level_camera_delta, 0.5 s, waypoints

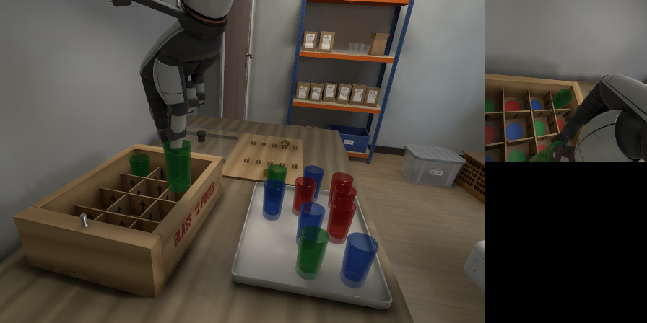R -111 182 459, 4 100 -4, -60 6 80, 0, tips 22 56 176, 24 74 178, 9 64 89, -14 61 80, -31 59 73. Base. Camera 376, 2 42 91, 100 -6 0

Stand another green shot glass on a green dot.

R475511498499497502501t502514495i502486495m500499500r500500500l501500500 B500500500
